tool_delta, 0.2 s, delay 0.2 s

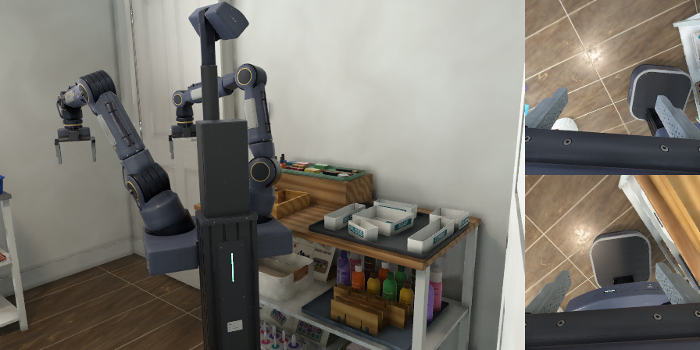R -311 286 1756, 0 100 0, 96 0 27, 106. L -713 278 1656, 0 100 0, 95 0 32, 110. Base. Camera 552, 0 21 98, 100 2 0

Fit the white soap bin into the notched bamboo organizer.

R487621515500500516431 L500500500500500500500 B500500500
